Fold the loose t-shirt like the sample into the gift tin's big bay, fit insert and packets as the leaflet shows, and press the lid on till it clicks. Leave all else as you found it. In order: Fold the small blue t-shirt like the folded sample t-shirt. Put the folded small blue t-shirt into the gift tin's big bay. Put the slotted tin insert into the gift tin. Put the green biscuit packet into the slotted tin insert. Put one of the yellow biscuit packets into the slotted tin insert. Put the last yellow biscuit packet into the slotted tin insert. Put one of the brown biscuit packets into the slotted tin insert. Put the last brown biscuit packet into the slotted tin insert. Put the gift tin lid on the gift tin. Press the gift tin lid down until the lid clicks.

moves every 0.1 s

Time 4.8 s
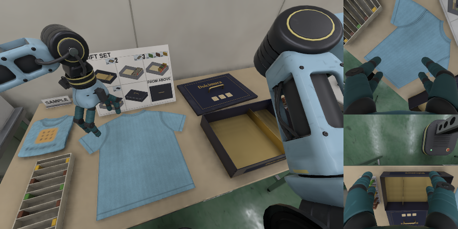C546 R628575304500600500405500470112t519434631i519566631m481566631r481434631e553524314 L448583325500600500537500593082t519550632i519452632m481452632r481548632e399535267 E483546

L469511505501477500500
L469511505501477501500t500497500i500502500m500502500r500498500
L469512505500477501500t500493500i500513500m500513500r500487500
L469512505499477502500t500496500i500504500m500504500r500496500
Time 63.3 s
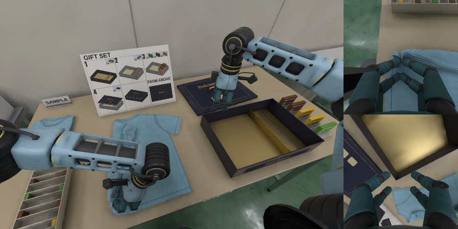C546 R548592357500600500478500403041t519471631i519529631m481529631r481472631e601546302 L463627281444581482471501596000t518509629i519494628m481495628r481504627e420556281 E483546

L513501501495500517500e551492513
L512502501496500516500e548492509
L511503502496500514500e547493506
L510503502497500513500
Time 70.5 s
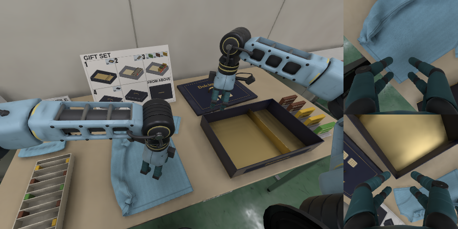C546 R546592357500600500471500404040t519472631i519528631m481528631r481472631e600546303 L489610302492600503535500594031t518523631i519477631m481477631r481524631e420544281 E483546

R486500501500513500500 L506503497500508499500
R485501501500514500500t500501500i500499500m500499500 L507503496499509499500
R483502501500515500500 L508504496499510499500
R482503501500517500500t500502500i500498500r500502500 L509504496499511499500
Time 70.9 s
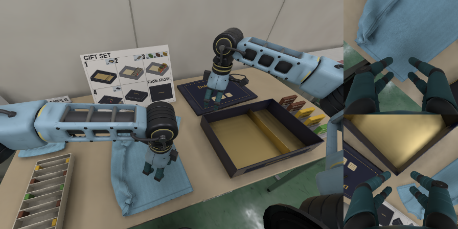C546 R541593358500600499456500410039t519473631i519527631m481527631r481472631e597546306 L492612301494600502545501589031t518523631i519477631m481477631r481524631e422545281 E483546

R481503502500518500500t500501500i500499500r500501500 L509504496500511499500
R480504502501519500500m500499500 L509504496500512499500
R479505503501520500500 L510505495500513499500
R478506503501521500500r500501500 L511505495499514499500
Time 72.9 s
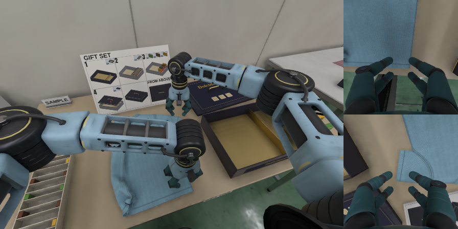C546 R508614367500600499400500503033t519476631i519525631m481525631r481475631e568553319 L510620295499600501593500536031t518523631i519477631m481477631r481524631e435552285 E483546

R489514503501511500500e486503502 L506503497500507499500
R491512502501509500500 L505502497499506499500
R494507501
L501500498500502500500
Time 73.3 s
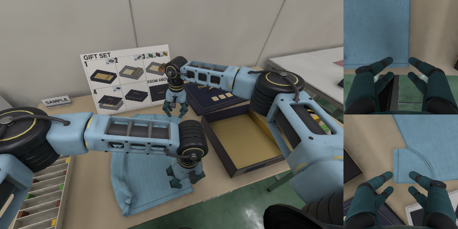C546 R505618368500600499401500514032t519476631i519525631m481524631r481476631e564554320 L512621295500600500596500529031t518523631i519477631m481477631r481524631e437552285 E483546

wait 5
R499499499
hold
hold
hold
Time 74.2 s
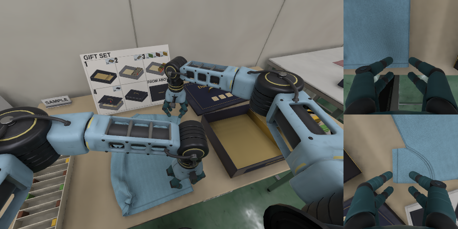C546 R505618368500600499401500514032t519476631i519525631m481524631r481476631e563554320 L512621295500600500596500529031t518523631i519477631m481477631r481524631e437552285 E483546

R499502498500501500500 L499502499
R499506498 L499505499
R499512498 L499510498
R499516499 L500513498
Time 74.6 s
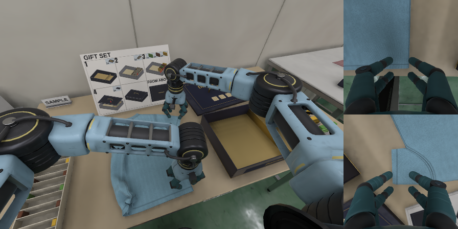C546 R505621368500600499401500515032t519476631i519525631m481524631r481476631e563555320 L512623295500600500596500529031t518523631i519477631m481477631r481524631e437553285 E483546

R499519499501501500500 L500515498
R499520499 L500516498
R499520498 L499516498
R499519498 L499515497
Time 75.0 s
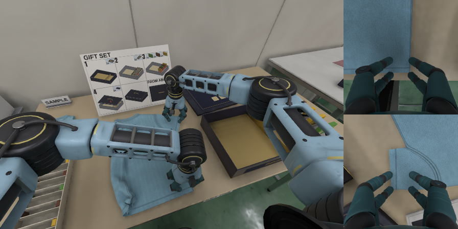C546 R505628368500600500401500516032t519476631i519525631m481524631r481476631e562558319 L512629294500600500596500529031t518523631i519477631m481477631r481524631e438555285 E483546

R499515499500501500500 L499513498
R499512499 L500510498
R500508499
hold
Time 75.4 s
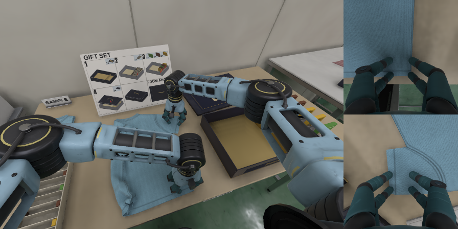C546 R505632368500600499401500517032t519476631i519525631m481524631r481476631e561560319 L512632294500600500596500529031t518523631i519477631m481477631r481524631e439557285 E483546

L499501499
L499500499
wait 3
R499500498 L500501499
R499501498 L499502499
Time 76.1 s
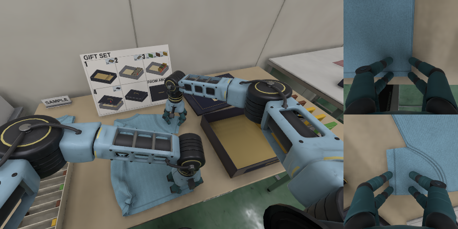C546 R505632368500600500401500517032t519476631i519525631m481524631r481476631e561560319 L512632294500600500596500529031t518523631i519477631m481477631r481524631e438557285 E483546

R499502498 L499503498
R500502499 L499503499
R500502499 L500503499
R500502499 L500503499
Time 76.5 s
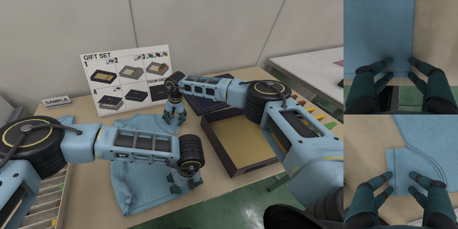C546 R505633368500600500401500517032t519476631i519525631m481524631r481476631e561561319 L512633294500600500596500529031t518523631i519477631m481477631r481524631e439558285 E483546

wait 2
Rt500499499
R500502499
Li500499501m500499501
hold
R500502499i500498499m500498500r500501500 Lt500501500
Rt500504499i500492498m500493498r500507498
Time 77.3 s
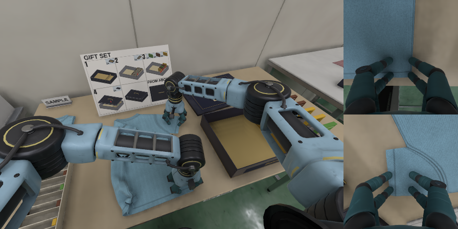C546 R505633369500600500401500517033t519476630i519524631m481524631r481476631e561561320 L512633295500600500596500529031t518524631i519476631m481477631r481524631e439558285 E483546

Rt500508498i500486496m500486496r500514496
Rt500510498i500484495m500484495r500516495
Rt500506499i500490497m500490497r500510497
Ri500497500m500497500r500503500
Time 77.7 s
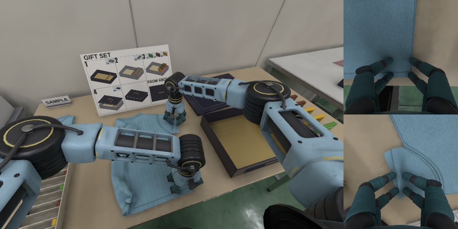C546 R505634369500600500401500517012t519483629i519512627m481512627r481488627e561561320 L512633294500600500596500529032t518524631i519476631m481477631r481524631e439558285 E483546

Rt500500501i500502502m500502502r500498502 L499503499m500499500
R499500499m500503502 Lm500500501
R499501499t500498502i500504502m500504502r500496502 L498502499t500490497i500515495m500515495r500485495
R498501499t500496502i500506503m500506503r500494503 L497502498t500480493i500530487m500530487r500470487
R498502499t500502500i500497500m500497500r500503500 L497501498t500471487i500542475m500542475r500459476
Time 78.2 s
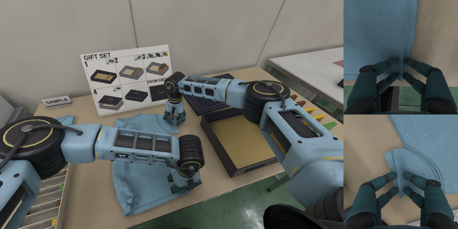C546 R504633369500600500401500517013t519484630i519513629m481513629r481487629e561561320 L511634294500600500596500529013t518516628i519487628m481487628r481513628e439558285 E483546

R498502499t500509497i500485494m500486494r500514495 L496500498t500475487i500535476m500535476r500465477
R498502499t500519491i500471483m500471484r500528484 L496500498t500480490i500527482m500530480r500470480
Rt500525486i500465475m500465475r500535475 L496501498
R498500499t500522487i500469477m500466475r500534475 L496502498i500528481m500531478r500469479
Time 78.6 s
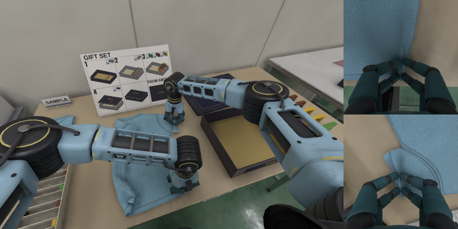C546 R504634369500600500401500517000t519489628i519505627m481508628r481492628e560561320 L510634294500600500596500529000t518511627i519495625m481492627r481508627e437558285 E483546

R497501499 L496503498t500479489i500529480m500532478r500468478
Rt500522487 L496503498t500478488i500529479m500532477
R497501499 L496503498m500533477r500468477
R498502499 L495503498m500533476
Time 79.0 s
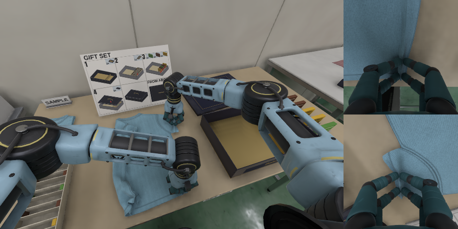C546 R503634369500600500401500517000t519489628i519505627m481508628r481492628e559561320 L509634294500600500596500529000t518511627i519495626m481492627r481508627e436558285 E483546

R498502499 L495502498
hold
hold
R499501499
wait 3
R499498499501499500500 L499501499500500499500
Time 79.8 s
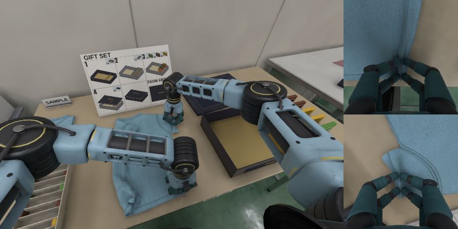C546 R503634369500600500401500517000t519489628i519505627m481508628r481492628e559561320 L508634293500600500596500529000t518511628i519495626m481492627r481508627e435558285 E483546

R498495498501498500500 L498500499500500498500
R497491498502497499500 L498499499501500497500
R496488498502497499500 L498498499501500496500r500467476
R495485497502496499500 L498496499501500496500
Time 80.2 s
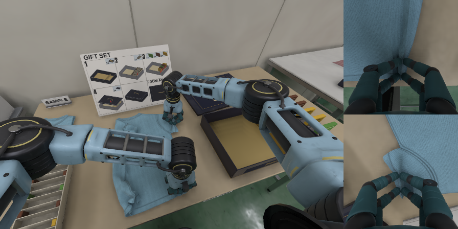C546 R502632368500600501401500514000t519489628i519505627m481508628r481492628e560560319 L508634293503600501596497529000t518511628i519495626m481492627r481508627e433558284 E483546

R493484497502495499500 L498495498501500495500
R491483496502495499500 L498495498502500494500
R489483496503494499500 L497495498502500494500
R486483495504493498500 L496495499502500493500i500529478
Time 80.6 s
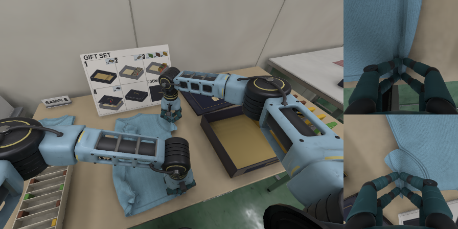C546 R500627368501600504400501510000t519489628i519505627m481508628r481492628e559557320 L508632293508600502595491529000t518511628i519495626m481492628r481508628e429558283 E483546

R484483494504491497500 L495494498502500492500
R480483492505489496500 L494494497503500490500
R475482491507487495500 L492494496503500489500
R470483489508485495500 L490494496503500489500
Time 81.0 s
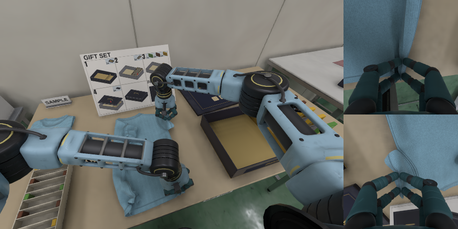C546 R494621366504599510400505497000t519489628i519505627m481508628r481492628e556554320 L506630293519598506594480529000t518511628i519495626m481492628r481508628e422558281 E483546

R466485488508484494500 L488495495503500488500
R465490488508484494500 L487496495504500488500
R464495488507485493500 L487498495504500488500
R463499488507485493500 L487499495504500488500
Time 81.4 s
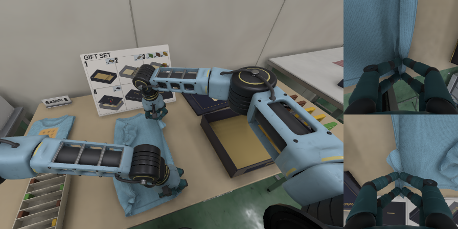C546 R483617363509598520403513480000t519489628i519505627m481508628r481492628e547552320 L503629291533594510590466528000t518511628i519495626m481492627r481508628e411559277 E483546

R463501488507485492500 L487499495504500488500t500477487
R464504487507485492500 L487500495503500488500
R465505488507486492500 L487500495503500488500
R469506489507487493500 L488500495503500489500i500530478
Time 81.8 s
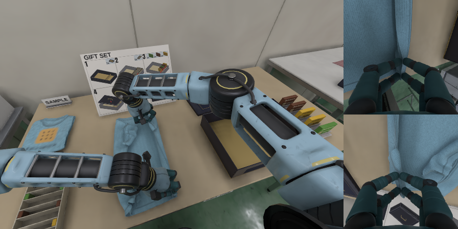C546 R471618359514595529409524465000t519489628i519505627m481508628r481492628e534552317 L499629290545588513584453526000t518511628i519495626m481493627r481509628e401562270 E483546

R473507491506489494500 L490500496503500490500r500466475
R477508492505490495500 L491501496503500492500
R480509493504492495500 L492501496502500493500
R484510493504493495500 L493502497502500494500
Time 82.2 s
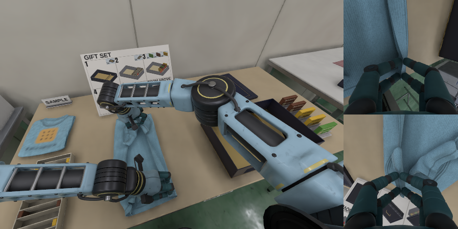C546 R462621357516592536416532457000t519489628i519505627m481508628r481493628e524554312 L496629289554583516579444524000t518511628i519495626m481493627r481509628e394564263 E483546

R486509494504494496500 L494501497502500494500
R488509495504495497500 L495501498502500495500
R490509496503495497500 L496501498501500495500
R493508496502496497500 L497501498501500496500
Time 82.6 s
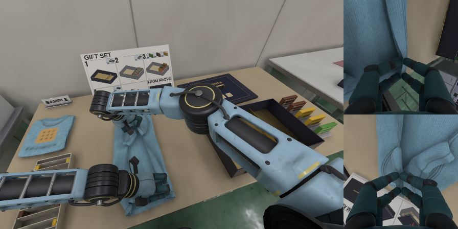C546 R458624356518589541420538453000t519489628i519505626m481508628r481493628e518557309 L494629289559579518575438523000t518511628i519495626m481493627r481509628e391565259 E483546

R495506497502496498500 L497501498501500497500m500533476
L499501498501500498500
hold
hold
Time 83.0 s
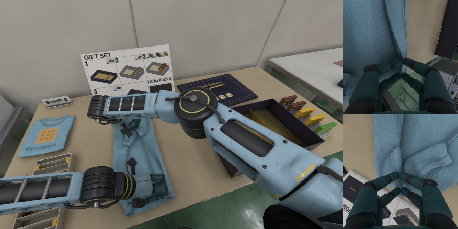C546 R456626355519588543423540451000t519489628i519505626m481508628r481493628e516558307 L493629289562577518573436523000t518511628i519495626m481493628r481509628e389566256 E483546

R501500499 Lm500533475
Lr500465474
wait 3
R503500500 L503500499
hold
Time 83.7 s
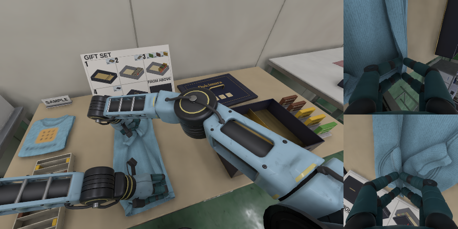C546 R456626355519588543423540451000t519489628i519505627m481508628r481493628e516558307 L493630288562577518573436523000t518511628i519495626m481493628r481509628e389566256 E483546

hold
hold
R502499499
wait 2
R500500499500500499500 L499499499
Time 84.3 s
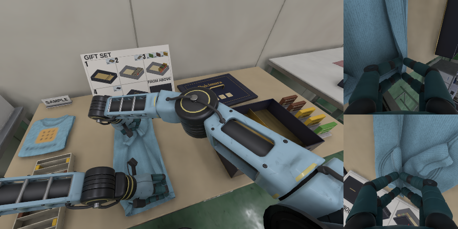C546 R457626356519588543423540451000t519489628i519505627m481508628r481493628e517558307 L493630288562577518573436523000t518511628i519495626m481493628r481509628e389566257 E483546

R498501498 L497499498e499495499
R496503497 L495500498
R495503497501500500500 L493500497
R495503497 L493500497
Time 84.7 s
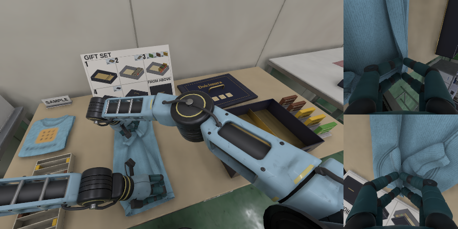C546 R455627355519588543423541451000t519489628i519505626m481508628r481493628e514559306 L491630288562576518573436523000t518511628i519495626m481493628r481509628e388565256 E483546

R496502497 L494500497
hold
L499500499500500501500
R501500499 L501500499
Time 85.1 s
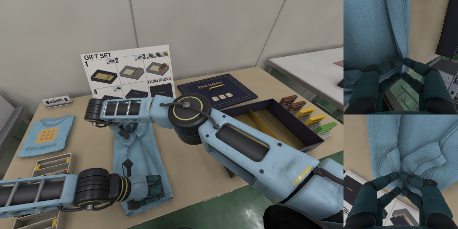C546 R454628355519588543423541451000t519489628i519505627m481508628r481493628e513560304 L490630288561577519573436523000t518511628i519495626m481493628r481509628e387564254 E483546

R501500499
hold
hold
R501499499500501500500m500466475
Rt499517492i500477485m500473483r500527483 Lt500482491i500523486m500526483r500472482
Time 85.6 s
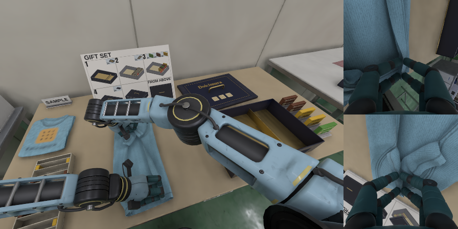C546 R454628355519588543423541451000t519489628i519505627m481508628r481493628e512560304 L490630288561577519574436523000t518511628i519495626m481493628r481509628e387564254 E483546

Rt499505499i500494498m500490496r500509496 Lt500494498i500505498m500508496r500490495
Rt499495503i500510504m500506503r500493503 Lt500504503i500490505m500493503r500505502
Rt500493503i500513504m500509503r500490503 Lt500506503i500487505m500490504r500509503
Rt500492503i500514504m500511503r500489503 Lt500507503i500486505m500488504r500510503
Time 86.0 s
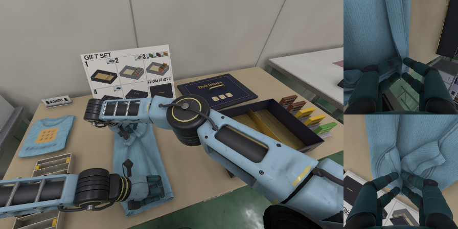C546 R454628355520588543423541452003t518488629i519508628m481509629r481491629e512560304 L490630287561577519574436523004t518512629i519492628m481491629r481510629e387564254 E483546

Rt500496501i500508502m500507501 Li500492502m500492502r500507502
Ri500503501r500497501 Lt500501500i500497500m500497500r500502500
Rm500501500
Rm500499500r500501500 Li500501500
Lm500501500
R500499499500499501500 L500499499
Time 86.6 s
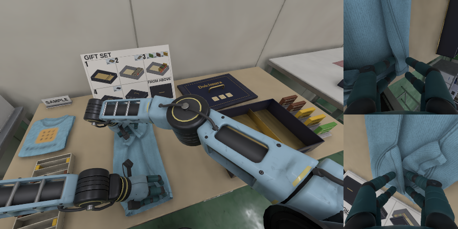C546 R454628355520588543423541452019t518483631i519518631m481517631r481482632e512560304 L490630287561577519574436523018t518517631i519483631m481482631r481517631e387564254 E483546

R499499498500499502500 L498499499500500501500
R498499498499499503500 L497499498500500502500
R497499497499499503500 L497500498500500503500
R496499497499498503500 L497500498499500503500
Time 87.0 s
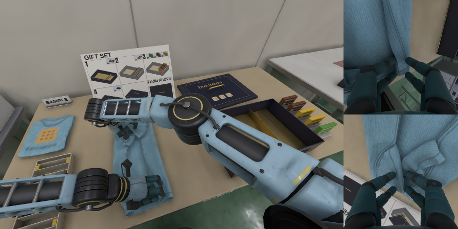C546 R453628354517589543422539451019t518483631i519518631m481517631r481483631e513560304 L489630287560578518575437523018t518517631i519483631m481483631r481517631e387564254 E483546

R495499496499498504500m500501500 L496499498499500503500
R496499497499498504500 L496499498499500503500
R496499496499498504500 L495499497499500503500t500501500i500499500m500499500r500501500
R496499496499498504500 L495499497499500504500
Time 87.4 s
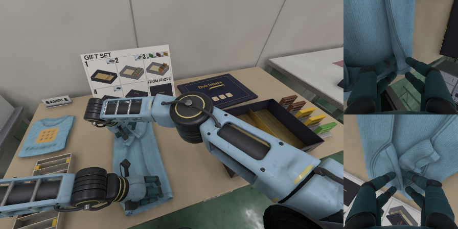C546 R451628353513590542422535448019t518483631i519518631m481518631r481483631e514560305 L487630287557580518577440523018t518517631i519483631m481483631r481517631e387563254 E483546

R496498496499498505500 L495499497499500504500
R496498496498498505500 L495498497499500504500
R497497497498498506500t500499500r500499500 L494498497499500504500
R499497497498498506500 L494498497499500504500
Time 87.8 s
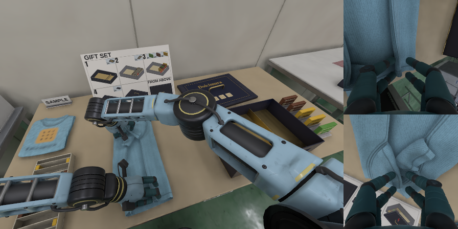C546 R449628352507591541421530446019t518482631i519517631m481518631r481482631e516559307 L484629286554583517579444524020t518518631i519482631m481482631r481518631e386561253 E483546

R500496497498498506500t500498500i500502500m500501500r500498500 L493498497498500505500t500501500i500499500m500499500r500501500
R501495497498498505500t500499500 L494497497497499506500
R501493497498498505500t500498500i500503500m500502500r500498500 L494494498497498507500t500502500i500498500m500498500r500502500
R502491497497498504500i500502500m500502500 L494492498497497507500m500498500
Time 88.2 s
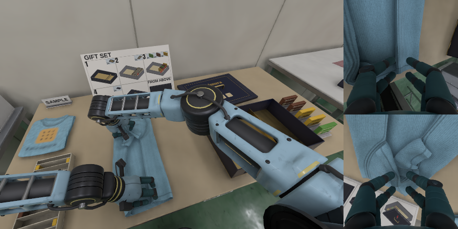C546 R448627352501592539421525444022t518481631i519519631m481518631r481481631e520558310 L482629285550586515582448526021t518519631i519481631m481482631r481519631e386559254 E483546

R502488496497498504500t500498500i500502500m500503500r500498500 L494490498497497508500t500503500i500497500m500497500r500503500
R502485496497498504500 L494488498496497508500r500502500
R502483495497498505500t500498500i500502500m500503500r500498500 L494487498496497508500t500502500i500497500m500497500r500503500e503485507
R503482495497498505500 L492486499496497507500e504483506
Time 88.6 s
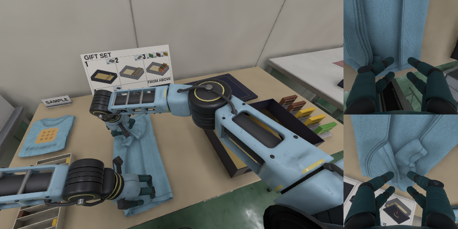C546 R448622350495593536421518441026t518479631i519521631m481521631r481479632e524555312 L479625285541590513585457531027t518522631i519478632m481479631r481521631e387555255 E483546

R504483494497497504500t500498500i500503500m500502500r500498500 L491486498496496507500t500502500m500498500r500502500
R505483493497495503500 L490486498495493507500
R511484491496492501500t500498500m500502500r500498500 L487486498494490507500t500502500i500498500m500498500r500502500
R521485489496488499500 L484485498494486506500
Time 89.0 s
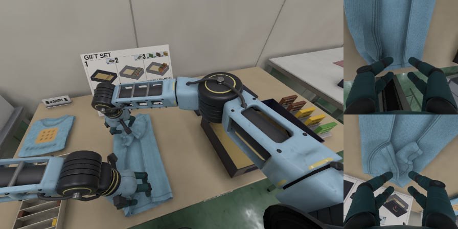C546 R449616348489594532424513437031t518477631i519524631m481523631r481477632e530553315 L475620284533594511585466539030t518523631i519477632m481477631r481523631e387550256 E483546

R533485487495486498500t500498500i500502500m500502500r500497500 L482484498494483506500t500502500i500498500m500498500r500502500
R544484486495484497500 L479484498493481505500
R553485484495484497500t500498500i500502500m500502500e555487511 L477485498493481505500t500502500i500498500m500498500r500502500
R559486482495484497500 L475485498493481505500
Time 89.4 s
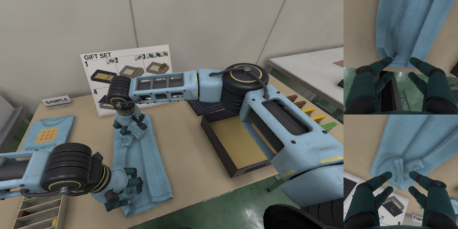C546 R462612344487596526436512424035t518475631i519525631m481525631r481475632e544549319 L468615284525596510577474558034t518525631i519475632m481475631r481525631e384547251 E483546

R562488480495485497500t500498500i500502500m500502500r500498500 L474486498493482506500t500502500i500498500m500498500r500502500
R563489479495485496500 L473487498493482506500
R560491478495485496500t500498500i500502500m500502500 L473489499494482505500t500502500i500498500m500498500r500502500
R555494478495485496500 L474491499494482505500
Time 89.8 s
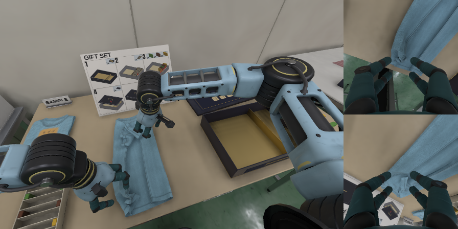C546 R482608337485597519451510413038t518473631i519527631m481527631r481473632e565546319 L459611283518598507564483575038t518527631i519473632m481473631r481527631e381545246 E483546

R549496478495485497500 L475494499495483504500
R543498478495486497500 L476495499495483503500
R538499478494486498500 L476497499496483501500
R535500478494487498500 L477497499497483500500
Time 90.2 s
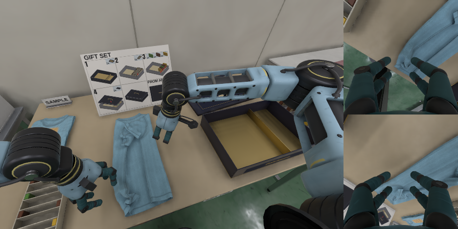C546 R495607331485598513464507407040t518472631i519528631m481528631r481473632e580546316 L451609283514599504551489586040t518528631i519472632m481472631r481528631e379545240 E483546

R532500478494487498500 L478498499498484500500
R530500478495488499500 L479498499498485500500
R528500478495489499500e525500486 L480498499498486500500
R526501479495489499500 L481498498498487500500
